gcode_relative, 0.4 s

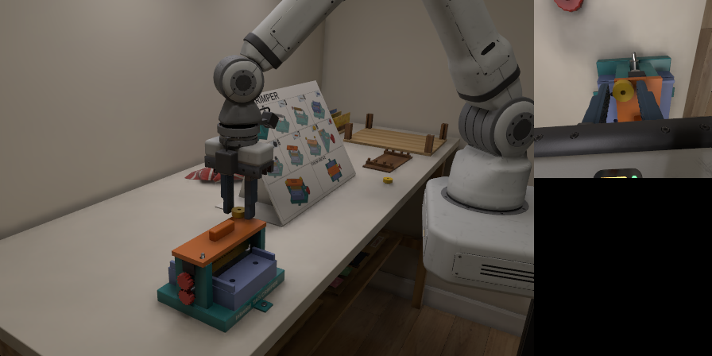R 492 284 120, 0 0 -100, -97 23 0, 34. Base. Camera 233 952 437, 28 -90 -34, -95 -31 2

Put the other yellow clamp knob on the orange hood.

G91 G1 X-12.3 Y-29.0 Z22.2 A-0.1 B0.0 C6.8 S44.0
